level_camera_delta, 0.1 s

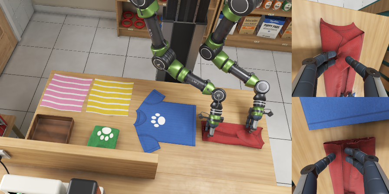R 400 1326 662, -3 98 -18, 14 18 97, 23, tips 0 -21 146, 12 19 147, -12 19 146. L 629 1309 679, -8 92 -39, -18 -39 -90, 23, tips 0 21 145, 12 -19 147, -12 -19 146. Base. Camera 1356, 3 83 56, 100 -4 0

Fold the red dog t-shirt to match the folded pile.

R500500503518500497503t500499500i500501500m500501500 L500495501508500498502t500500500i500499500m500499500
